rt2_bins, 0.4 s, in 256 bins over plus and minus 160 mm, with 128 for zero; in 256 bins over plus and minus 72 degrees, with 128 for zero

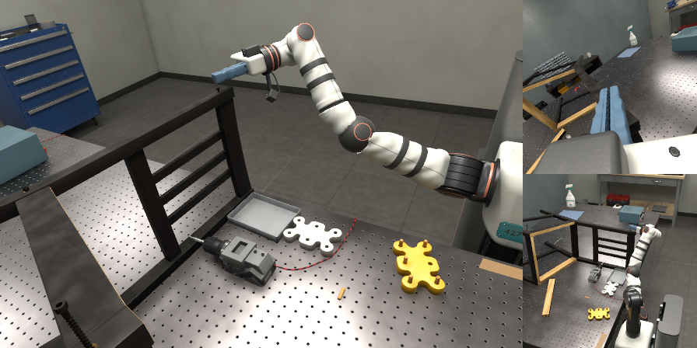R 248 -704 362, 84 -54 -11, -55 -83 -14, 3. Camera 876 -182 627, -68 -47 -56, -51 86 -10

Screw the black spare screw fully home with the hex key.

0 131 130 128 128 135 79 255
